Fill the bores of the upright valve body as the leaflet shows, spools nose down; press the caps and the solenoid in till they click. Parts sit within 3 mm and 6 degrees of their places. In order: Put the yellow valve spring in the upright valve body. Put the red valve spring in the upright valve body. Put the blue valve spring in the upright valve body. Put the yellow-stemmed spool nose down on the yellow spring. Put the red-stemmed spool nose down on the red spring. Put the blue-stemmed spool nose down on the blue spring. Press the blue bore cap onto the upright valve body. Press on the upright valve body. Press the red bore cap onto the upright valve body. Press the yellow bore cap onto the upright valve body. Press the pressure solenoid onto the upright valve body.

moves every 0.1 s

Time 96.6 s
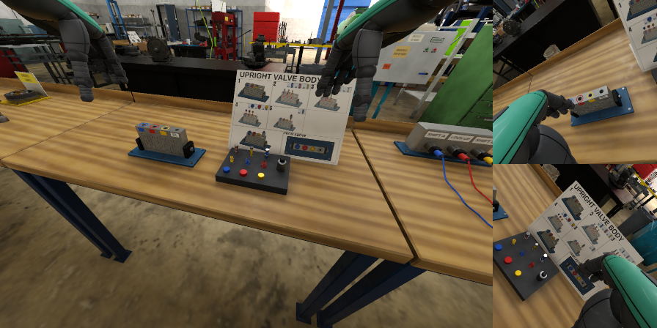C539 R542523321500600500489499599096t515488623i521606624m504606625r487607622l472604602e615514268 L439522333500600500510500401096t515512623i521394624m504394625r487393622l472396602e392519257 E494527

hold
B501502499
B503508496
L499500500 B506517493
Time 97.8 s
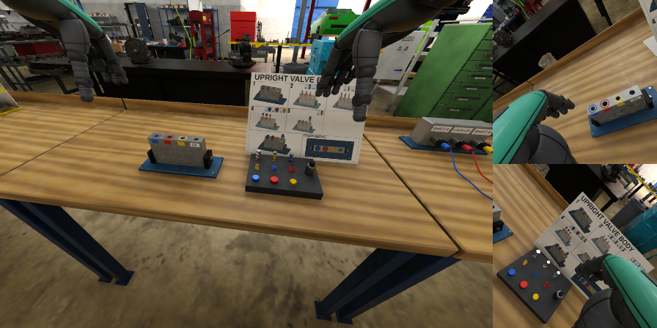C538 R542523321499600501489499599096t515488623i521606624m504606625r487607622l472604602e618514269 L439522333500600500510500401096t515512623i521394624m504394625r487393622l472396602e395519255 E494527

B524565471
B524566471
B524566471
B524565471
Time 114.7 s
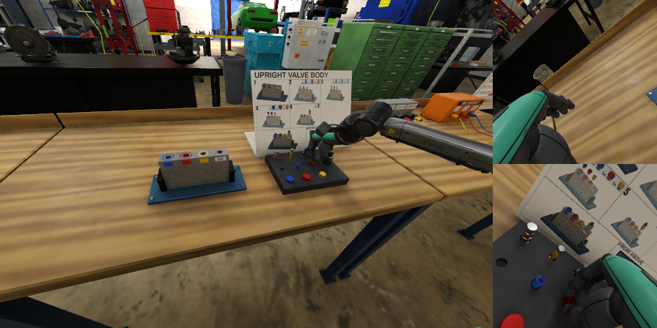C540 R563585359500600500476500597006t515536624i524557626m506558625r490540559l479540553e623536269 L406521301500600500525500403096t515512623i521394624m504394625r487393622l472396602e380525217 E485528

R496479499
R489470497
R478465495r500501499l500501499e495491510
R467466492e490490516
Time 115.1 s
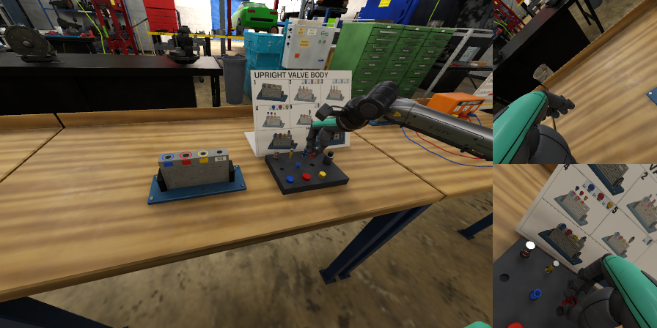C540 R558573358500600500476500597006t515536624i524557626m506558625r490541557l478541552e621534272 L406521301500600500525500403096t515512623i521394624m504394625r487393622l472396602e379525218 E485528

R458470490e486489521
R453476490r499501499
R451480489
R450483489
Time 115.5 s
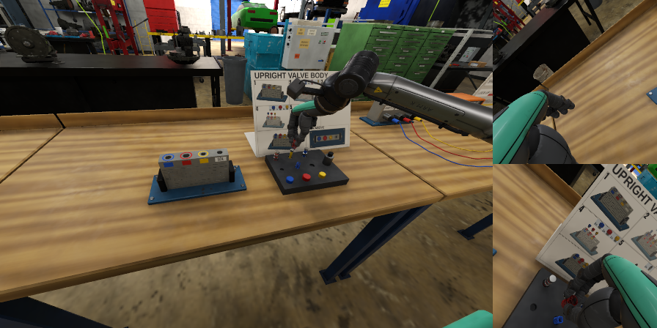C539 R539563354500600500476500597006t515536624i524557626m506558625r490542556l478542551e614530282 L406522301500600500525500403096t515512623i521394624m504394625r487393622l472396602e380525217 E485528

R450486489
R449488489e471486525
R448489488
R448491488
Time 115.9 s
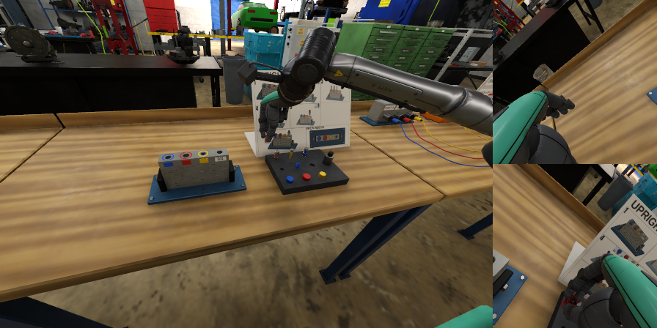C540 R520558349500600500476500597006t515536624i524557626m506558625r490542556l478542551e601524293 L406522301500600500525500403096t515512623i521394624m504394625r487393622l472396602e379525217 E485528

R448493488
R448495488500499500500
R448497488
R448498488
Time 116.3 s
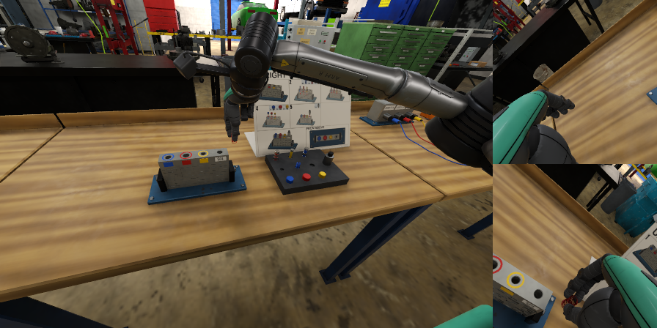C540 R494555343500600500475500597006t515536624i524557626m506558625r490542556l478542551e583520302 L406522301500600500525500403096t515512623i521394624m504394625r487393622l472396602e380525217 E485528

R449500488
R451503489e455493508
R456506490e461493504
R464508492e468500503
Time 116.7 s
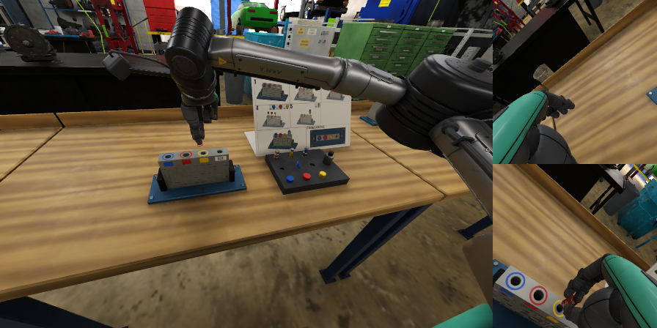C540 R473556338500600499475501597006t515536624i524557626m506558625r490542556l478542551e564517305 L406522301500600500525500403096t515512623i521394624m504394625r487393622l472396602e380525217 E485528

R476511494e478503502
R488514497
R496508499501500501500
R500504499
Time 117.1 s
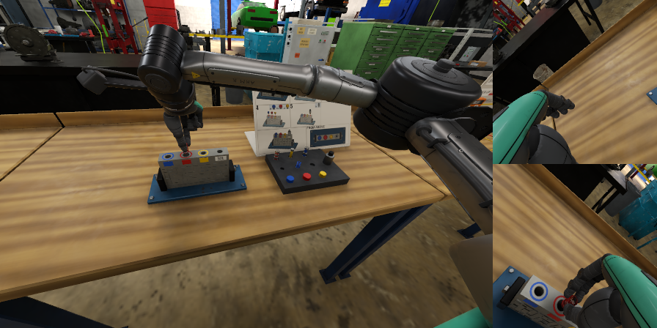C540 R466561337500600500475500597006t515536624i524557626m506558625r490542556l478542551e558519306 L406521301500600500525500403096t515512623i521394624m504394625r487393622l472396602e380525217 E485528

hold
hold
hold
R500502500
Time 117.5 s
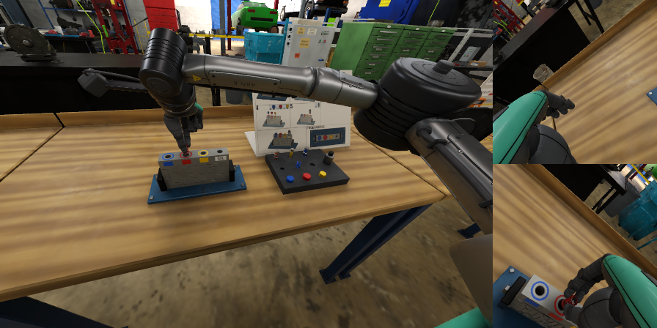C540 R466561337500600500475500597006t515536624i524557626m506558625r490542556l478542551e559519306 L406521301500600500525500403096t515512623i521394624m504394625r487393622l472396602e380525218 E485528

R499503500
R499505499
R500505499
R501506500
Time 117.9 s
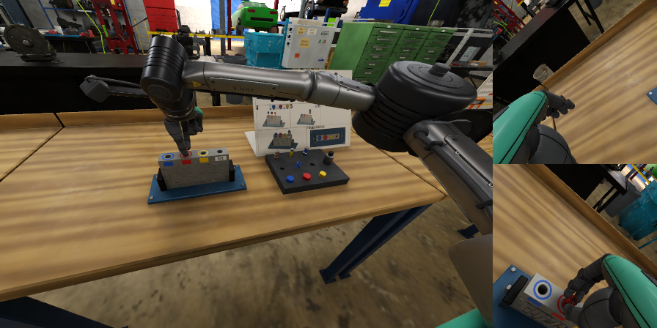C540 R466563336500600500475500597006t515536624i524557626m506558625r490542556l478542551e558520306 L406521301500600500525500403096t515512623i521394624m504394625r487393622l472396602e380525218 E485528

R501506500
R501504500
hold
hold
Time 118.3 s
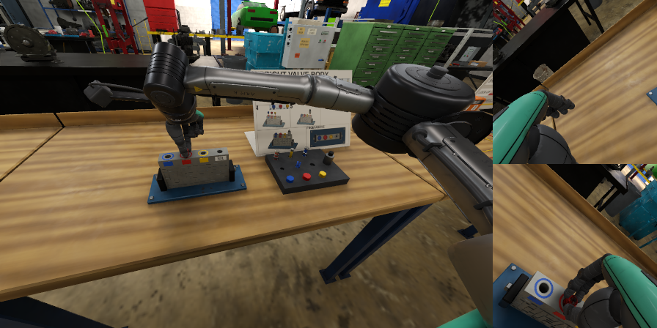C540 R466565337500600500475500597006t515536624i524557626m506558625r490542556l478542551e559520306 L406521301500600500525500403096t515512623i521394624m504394625r487393622l472396602e380525218 E485528

Rt500507498i499494498m500497499r500501500
R500499500t500502499i500498499m500499499
Rt500499500i500501500m500501500r500499500
Rt500499500i500502500m500501500r500499500
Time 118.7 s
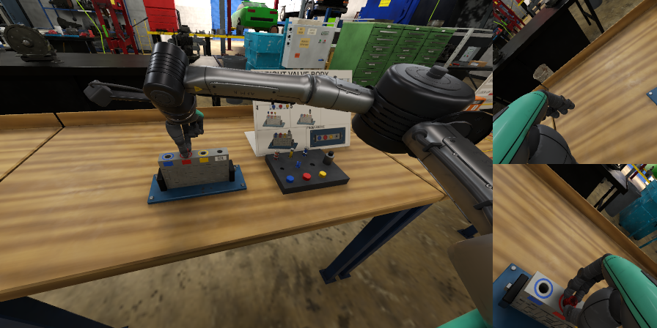C540 R466565337500600500475500597009t514534624i524557626m506559625r490542556l478542551e559520306 L406521301500600500525500403096t515512623i521394624m504394625r487393622l472396602e380525218 E485528

Rt500499500i500502500m500502500
R500498499t500498500i500503500m500503500
R501491500t501495500i499507500m500506500r500500501l500499501
R505484501t501494500i500507500r500499502
